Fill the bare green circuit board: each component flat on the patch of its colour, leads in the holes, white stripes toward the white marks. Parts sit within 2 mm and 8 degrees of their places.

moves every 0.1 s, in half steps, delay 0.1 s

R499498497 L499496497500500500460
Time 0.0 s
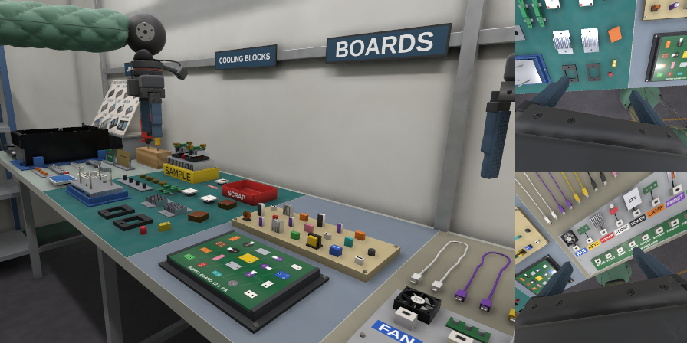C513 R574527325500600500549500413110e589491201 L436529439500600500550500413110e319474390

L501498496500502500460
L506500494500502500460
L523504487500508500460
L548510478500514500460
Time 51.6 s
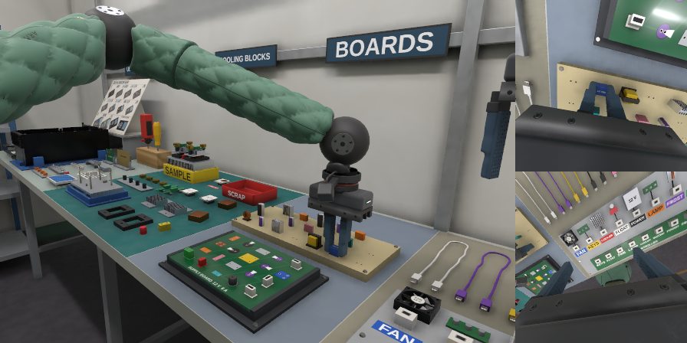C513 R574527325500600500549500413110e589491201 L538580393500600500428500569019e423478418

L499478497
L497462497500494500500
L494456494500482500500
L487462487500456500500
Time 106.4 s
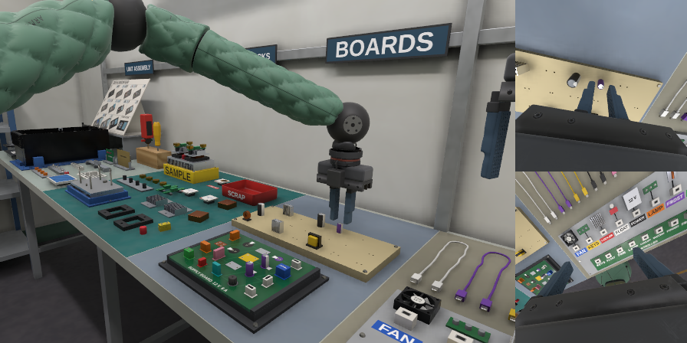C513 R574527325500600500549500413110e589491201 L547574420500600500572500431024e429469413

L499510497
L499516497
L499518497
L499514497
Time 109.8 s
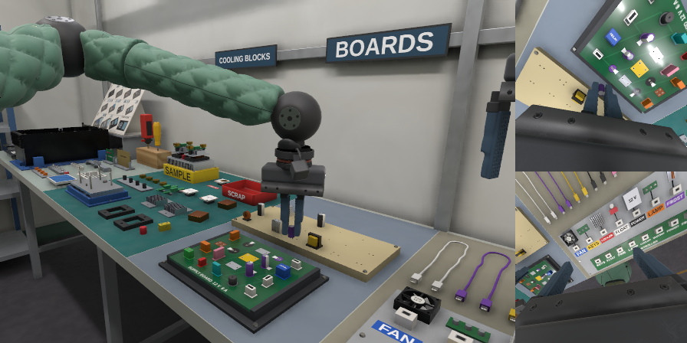C513 R574527325500600500549500413110e589491201 L515570390500600500405500531012e396481421

L474522476499556502500e502520507
L488522485499532502500e511514506
L496516494500512500500
L499508497
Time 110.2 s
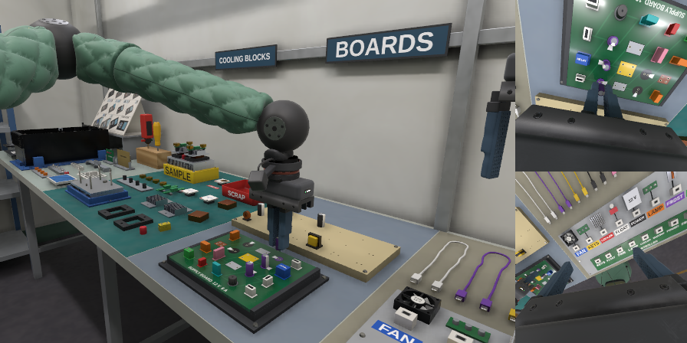C513 R574527325500600500549500413110e589491201 L510574385500600500427500568012e394483422

L499502497
hold
hold
hold
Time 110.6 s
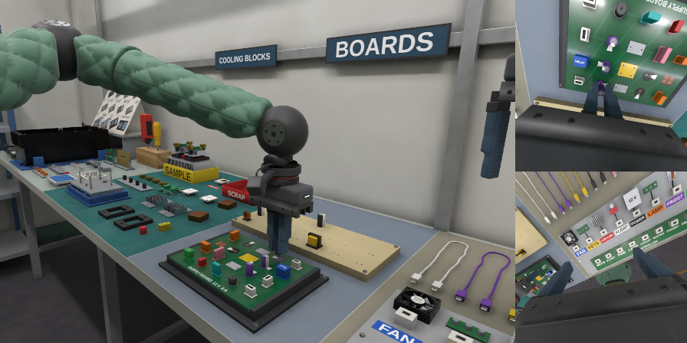C513 R574527325500600500549500413110e589491201 L510575385500600500428500569012e394484422

L499498497
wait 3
L499500497
L501504498
L501506498
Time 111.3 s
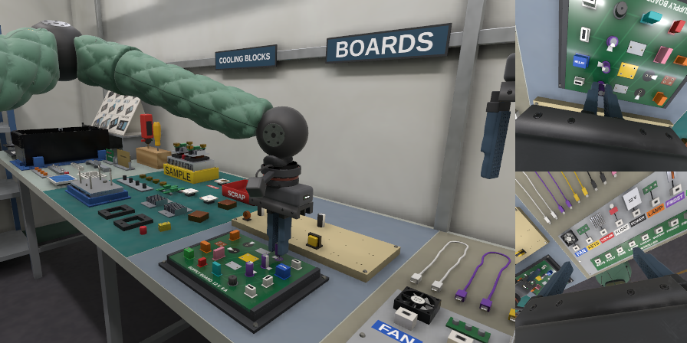C513 R574527325500600500549500413110e589491201 L510576385500600500427500569012e394484422

L499506497
L499506497
L499504497
hold
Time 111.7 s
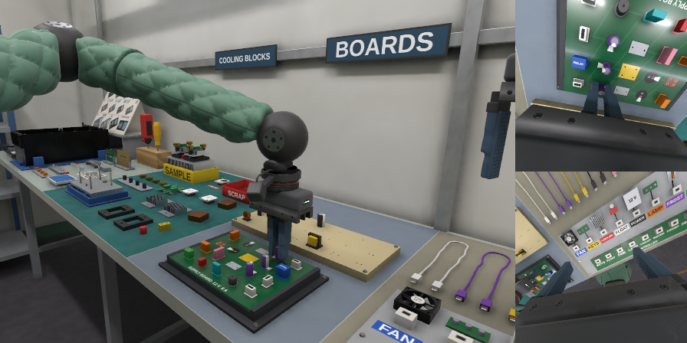C513 R574527325500600500549500413110e589491201 L510578385500600500427500569012e395484422

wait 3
L499498497
L499500497
hold
hold
L499500497500500500510
L499500497500500500508
hold
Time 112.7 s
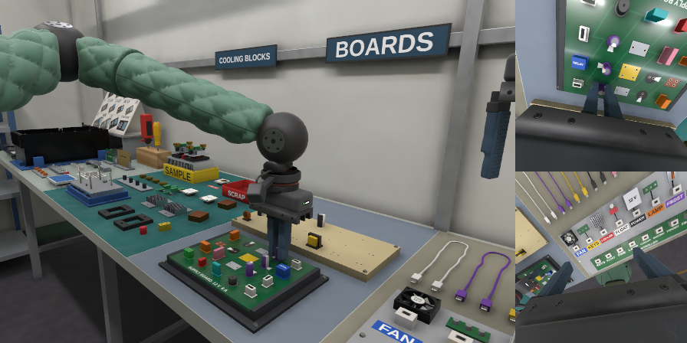C513 R574527325500600500549500413110e589491201 L510578385500600500427500569017e395484422

hold
L501492498
L499484497
L499474497
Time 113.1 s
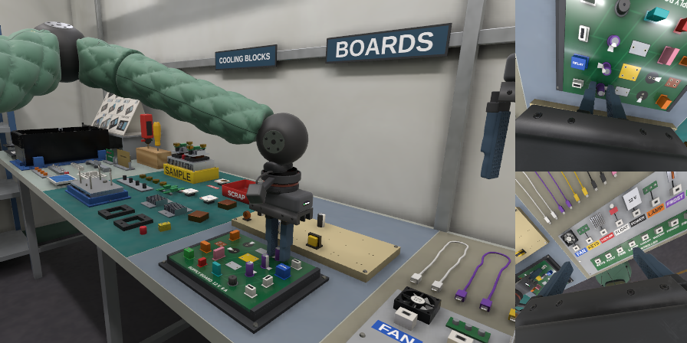C513 R574527325500600500549500413110e589491201 L510578385500600500427500569020e395484422

L499464497
L499466502500496500500
L495478513500488500500
L488490536500468500500
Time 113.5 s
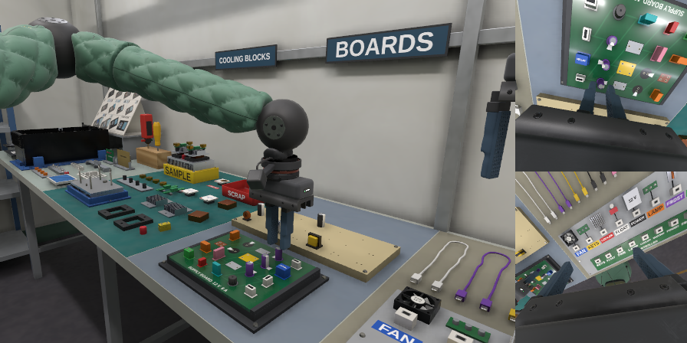C513 R574527325500600500549500413110e589491201 L510572386500600500426500567020e393482422

L477496566500442500500e469520504
L469496591500420500500e454526505
L464498604500406500500e454528503
L463496608502402501500e457524502
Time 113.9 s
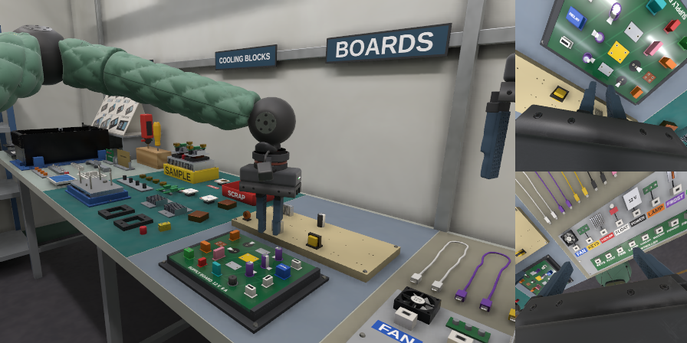C513 R574527325500600500549500413110e589491201 L505572401500600499404501528020e385486422

L465496609502402501500e468524502
L464496610502402501500e472522501
L466498607500404500500e477518500
L469500591500418500500e489512501
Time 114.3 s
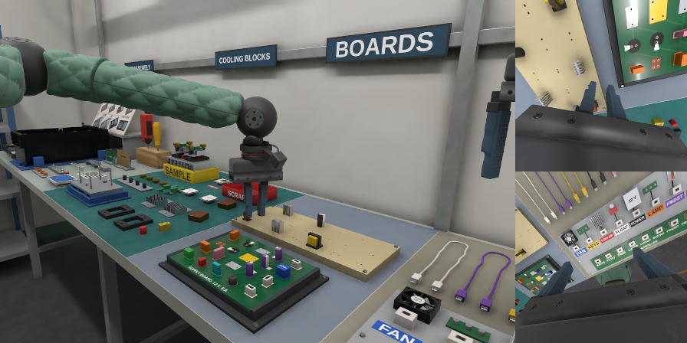C513 R574527325500600500549500413110e589491201 L498572424500600500408500460020e374492422

L475504567502438501500e497508501
L487504538502464501500
L495502515502484501500
L497500501
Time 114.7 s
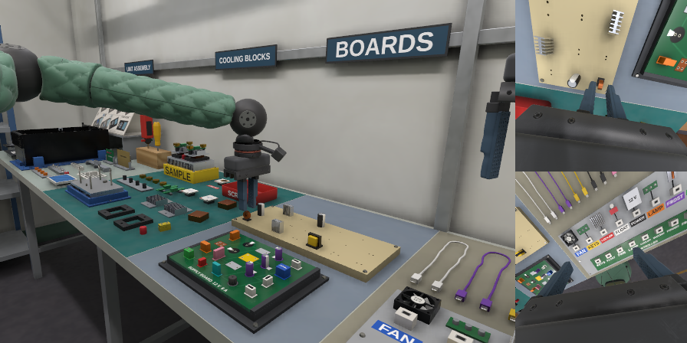C513 R574527325500600500549500413110e589491201 L494573437501600500431500428020e369495422

hold
L499498497500500500500
hold
hold
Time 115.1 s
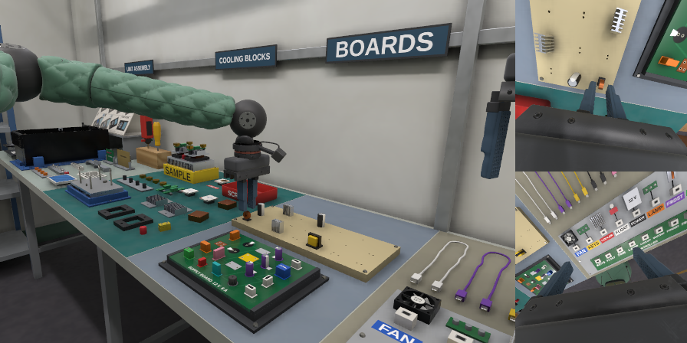C513 R574527325500600500549500413110e589491201 L494574437500600500431500428020e369495422

hold
hold
hold
L499494497
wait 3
L499504496
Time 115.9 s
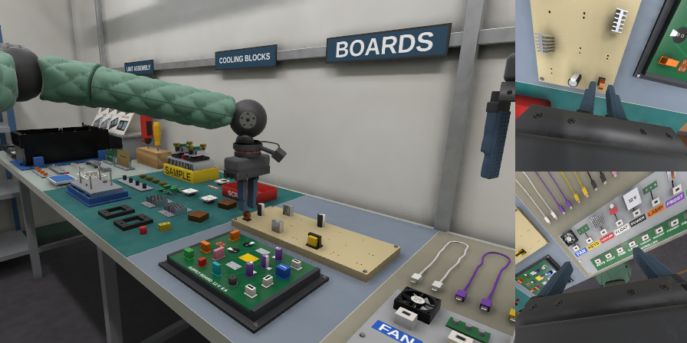C513 R574527325500600500549500413110e589491201 L494574437500600500431500428020e369495422

L499510496
L499516497
L498516499
L499514497
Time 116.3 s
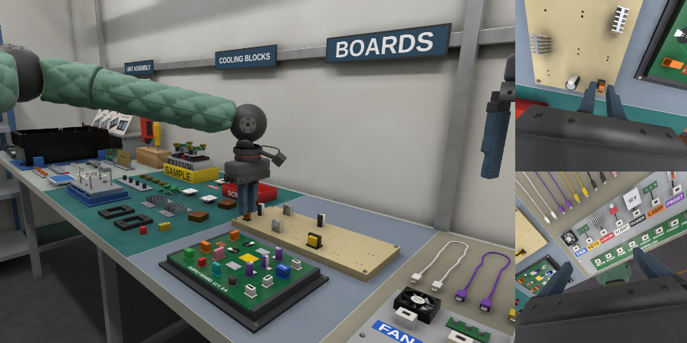C513 R574527325500600500549500413110e589491201 L494577437500600500431500428020e370495422

L499508497
L499502497
hold
L499496497500500500480
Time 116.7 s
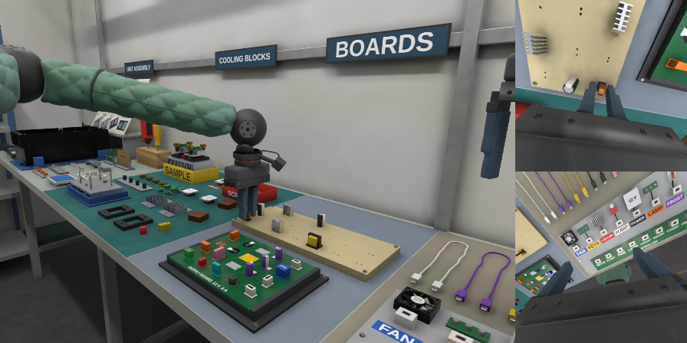C513 R574527325500600500549500413110e589491201 L494579437500600500431500428020e370495422

hold
hold
hold
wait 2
L499488497
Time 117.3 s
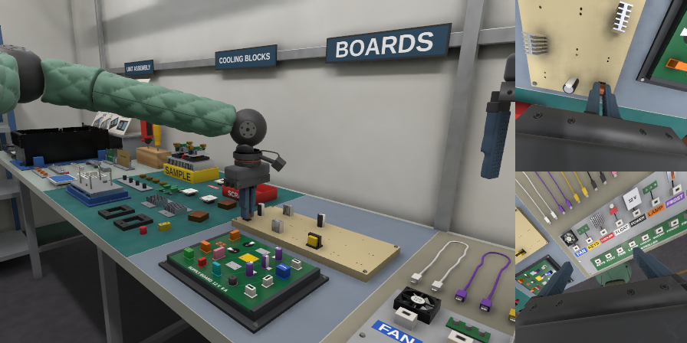C513 R574527325500600500549500413110e589491201 L494579437500600500431500428007e370496422

L499478497
L498460495
L496448488
L489452465
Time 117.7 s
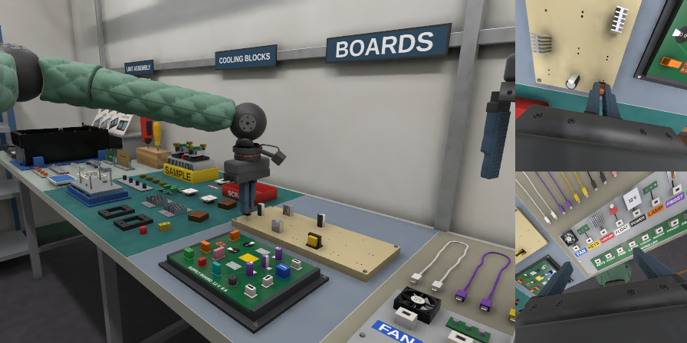C513 R574527325500600500549500413110e589491201 L493574436500600500431500428007e369495422

L479470438e490506499
L470486409e477516499
L465494393e477518499
L462500383
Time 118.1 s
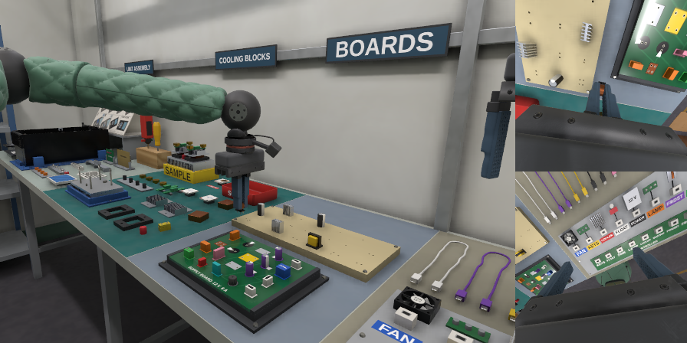C513 R574527325500600500549500413110e589491201 L489569423500600500431501428007e364496421

L463506386
L472514410
L480520434
L489522465
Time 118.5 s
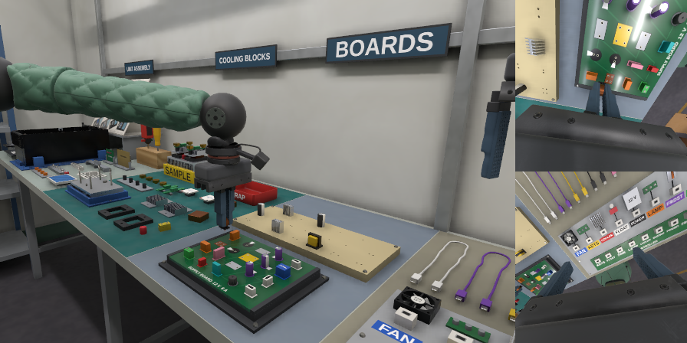C513 R574527325500600500549500413110e589491201 L483571402500600500431501428007e358500420

L494518485
L497510497
hold
hold
